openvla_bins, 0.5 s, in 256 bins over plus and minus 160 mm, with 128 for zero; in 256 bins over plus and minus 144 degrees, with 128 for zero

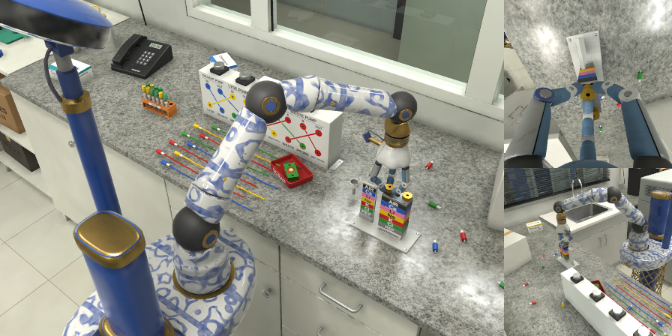R 366 48 1444, 6 77 64, 98 -15 9, 19, tips 0 -17 146, 16 7 146, -16 9 146. Base. Camera 2036, -5 -77 -64

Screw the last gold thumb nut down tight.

128 128 128 131 171 164 8 128 128 128 128 128 128 128 128 128 128 128 128
